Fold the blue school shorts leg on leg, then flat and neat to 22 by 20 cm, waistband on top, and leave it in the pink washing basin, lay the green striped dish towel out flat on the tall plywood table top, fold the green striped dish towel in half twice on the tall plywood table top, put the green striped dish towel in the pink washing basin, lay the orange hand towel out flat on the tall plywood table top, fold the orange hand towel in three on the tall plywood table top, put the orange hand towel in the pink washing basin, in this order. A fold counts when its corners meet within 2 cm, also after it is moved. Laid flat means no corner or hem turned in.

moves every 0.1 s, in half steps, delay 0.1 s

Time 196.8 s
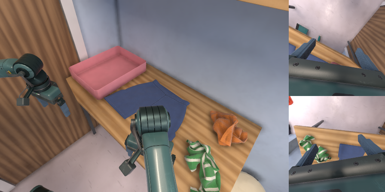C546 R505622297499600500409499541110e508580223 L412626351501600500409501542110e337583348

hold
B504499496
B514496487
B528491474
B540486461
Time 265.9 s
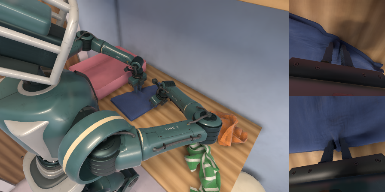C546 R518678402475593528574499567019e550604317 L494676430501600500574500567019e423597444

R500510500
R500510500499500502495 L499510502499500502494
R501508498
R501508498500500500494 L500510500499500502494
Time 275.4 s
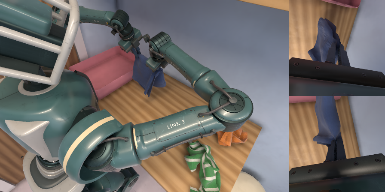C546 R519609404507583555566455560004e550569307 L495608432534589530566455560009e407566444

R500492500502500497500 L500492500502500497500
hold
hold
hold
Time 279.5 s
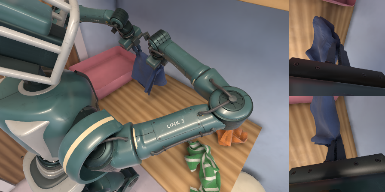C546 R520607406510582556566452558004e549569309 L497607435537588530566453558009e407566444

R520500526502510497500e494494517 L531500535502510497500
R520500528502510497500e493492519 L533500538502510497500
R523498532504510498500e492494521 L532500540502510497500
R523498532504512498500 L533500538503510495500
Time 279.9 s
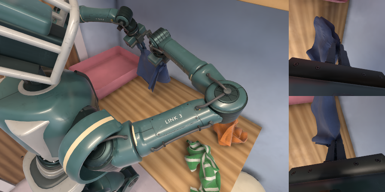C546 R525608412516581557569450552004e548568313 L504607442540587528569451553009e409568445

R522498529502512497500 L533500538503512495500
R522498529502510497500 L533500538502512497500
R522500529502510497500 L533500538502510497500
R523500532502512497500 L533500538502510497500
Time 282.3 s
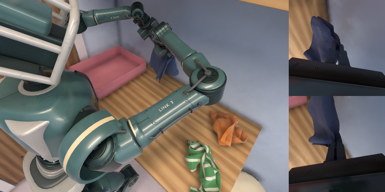C546 R537608428531577555575444536004e542568326 L521607462550583523575445537009e420574444

hold
hold
hold
hold
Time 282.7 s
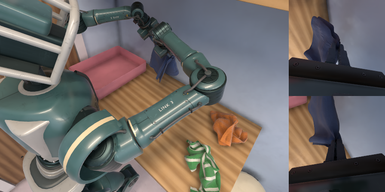C546 R537608428531577555575444536004e542568326 L521607462550583523575445537009e420574444

hold
hold
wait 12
B500500505
B500502517
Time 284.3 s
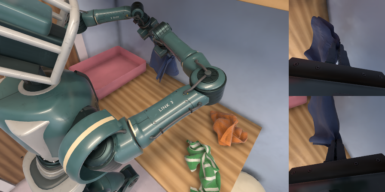C546 R537608428531577555575444536004e542568327 L521607462550583523575445537009e419574444

B500505533
B500507548
B499508560
B499509567
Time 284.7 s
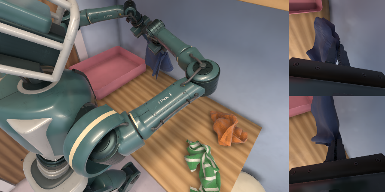C546 R523608441525577558571444544004e539568343 L504607473547583528571445545009e402574443

B499510571
R500498500 B500510569
B500509563
B500507553
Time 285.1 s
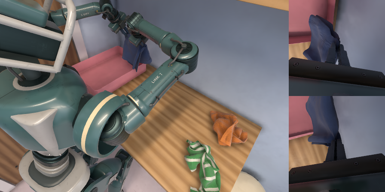C546 R494608460513577562560444557004e530568368 L469607488541583537560445558009e375574438

L503500499500500500500 B499505540
B500503523
hold
hold
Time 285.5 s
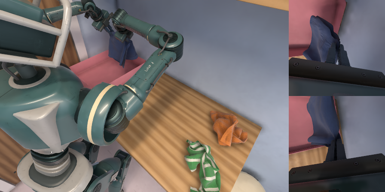C546 R478607468507577563554444563004e525568377 L450607493537583541554445564009e365574435

hold
hold
hold
hold
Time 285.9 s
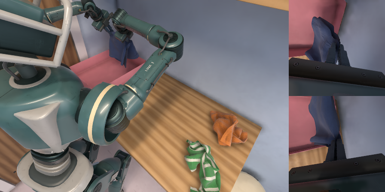C546 R479607468507577563554444563004e525568377 L451607493537583541554445563009e365574435

hold
hold
hold
hold
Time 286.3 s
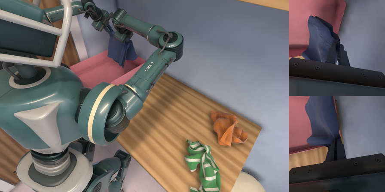C546 R479608468507577563554444563004e525568377 L451607493537583541554445563009e365574435

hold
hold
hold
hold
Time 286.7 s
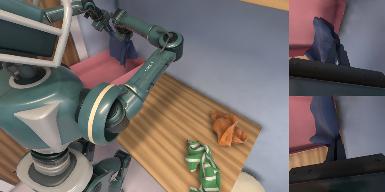C546 R479608468507577563554444563004e525568377 L451607493537583541554445563009e365574435

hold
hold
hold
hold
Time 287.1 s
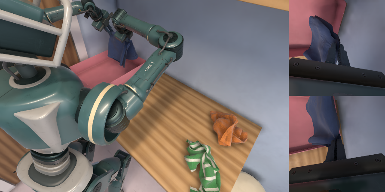C546 R479608468507577563554444563004e525568377 L451607493537583541554445563009e365574435

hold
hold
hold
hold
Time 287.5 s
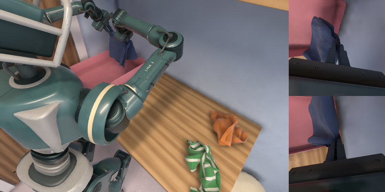C546 R479608468507577563554444563004e525568377 L451607493537583541554445563009e365574435

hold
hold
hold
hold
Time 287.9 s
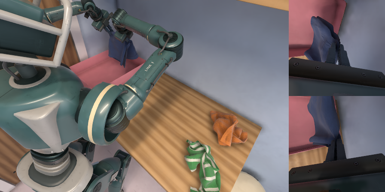C546 R479608468507577563554444563004e525568377 L451607493537583541554445563009e365574435

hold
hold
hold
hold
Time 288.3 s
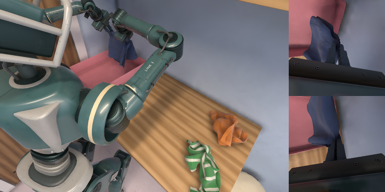C546 R479608468507577563554444563004e525568377 L451607493537583541554445563009e365574435

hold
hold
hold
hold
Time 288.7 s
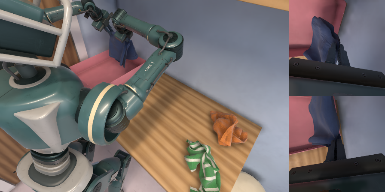C546 R479608468507577563554444563004e525568377 L451607493537583541554445563009e365574435

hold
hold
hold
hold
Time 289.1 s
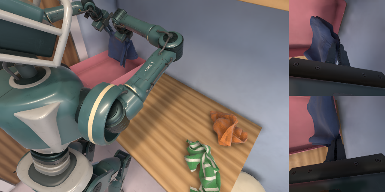C546 R479608468507577563554444563004e525568377 L451607493537583541554445563009e365574435

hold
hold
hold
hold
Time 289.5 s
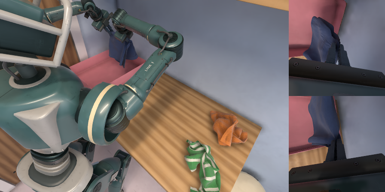C546 R479608468507577563554444563004e525568377 L451607493537583541554445563009e365574435

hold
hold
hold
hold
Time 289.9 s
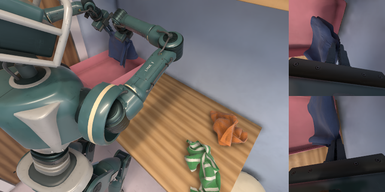C546 R479608468507577563554444563004e525568377 L451607493537583541554445563009e365574435

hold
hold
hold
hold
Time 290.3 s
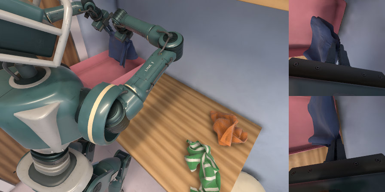C546 R479608468507577563554444563004e525568377 L451607493537583541554445563009e365574435

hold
R498500503 L500500504
R497500510 L497500510
R496500514501500498500 L495500516501500498500
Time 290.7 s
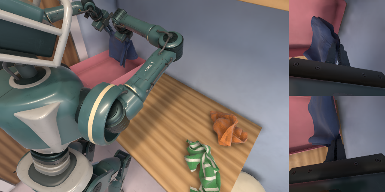C546 R478608468507577563554444563004e524568377 L451607494537583541554445563009e366574435

R494500517 L496500519
R492500521504502498500 L493500524503502499500
R492500525 L492502528504502498500
R491502530504502498500 L493504531
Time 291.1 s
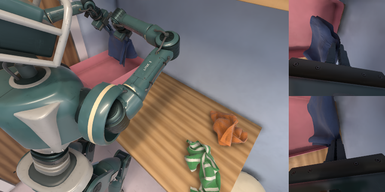C546 R477608472508576564554443561004e521568380 L450607498538583542554444562009e366575435

R492504533 L491504534504500498500
R491506534502502497500 L495504536504502498500
R494506534502502497500 L496506535505502496500
R495506532505502496500 L498506534505502496500
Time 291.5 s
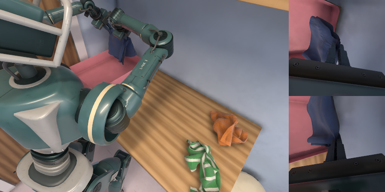C546 R475609479510575565554441560004e515570384 L449608505540581543554441560009e368578436

R499506529 L499506532505502496500
R503508525504502498500 L504508528504502498500
R507510523504502498500 L506510525504502498500
R511512521505502496500 L512512523505500496500
